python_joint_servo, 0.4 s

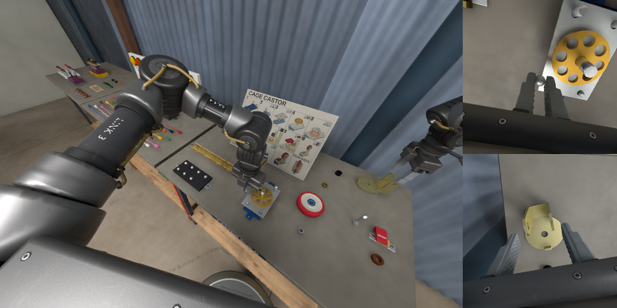R joints 101 31 -140 37 -68 40 18, 636 -534 109, 0 0 -100, -99 15 0, 60. L joints 101 3 -113 105 -66 6 -13, 451 36 70, 0 0 -100, -41 -91 0, 14. Torso joints 739. Base. Camera 129 18 596, 68 16 -72, 23 -97 0
right.servo_j([1.758, 0.549, -2.442, 0.645, -1.186, 0.700, 0.318])
right.gripper.move(0.060)
left.servo_j([1.771, 0.051, -1.971, 1.833, -1.149, 0.097, -0.229])
left.gripper.move(0.014)
torso.move(0.739)
base.move(0.000, 0.000, 0.000)

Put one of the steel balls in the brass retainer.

left.servo_j([1.727, -0.041, -1.983, 1.740, -1.130, 0.083, -0.231])
left.gripper.move(0.011)
